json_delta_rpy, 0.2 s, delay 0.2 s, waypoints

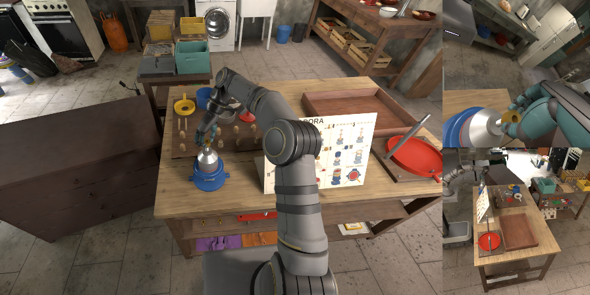R 498 151 224, 0 -1 -100, -59 80 0, 19, tips 13 24 104, 18 54 105, 4 57 105. Base. Head -6 49. Camera 18 151 741, 66 -7 -75, -10 -99 0

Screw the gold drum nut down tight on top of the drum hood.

{"arm": {"position": {"x": -2.6, "y": 0.6, "z": -4.9}, "rotation": {"roll": 0.0, "pitch": 0.0, "yaw": 0.1}, "grip": 0.07, "thumb": {"thumb_x": 0.8, "thumb_y": 18.0, "thumb_z": -6.0}, "index": {"index_x": -0.8, "index_y": -8.7, "index_z": -2.7}, "middle": {"middle_x": -0.2, "middle_y": -9.8, "middle_z": -4.1}}, "base": {"forward": 0.0, "left": 0.9, "turn_left": 0.0}}
